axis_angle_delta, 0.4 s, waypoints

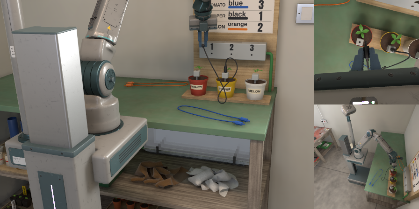R 619 -206 246, 27 7 -96, 30 -95 2, 12. Base. Camera -915 -595 540, 88 35 -33, 36 -93 -4

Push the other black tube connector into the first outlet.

position: 6.3 -0.3 -2.0; rotation: 0.15 -0.19 -0.97 17.2; gripper: 0.0
base: 0.0 0.0 0.0
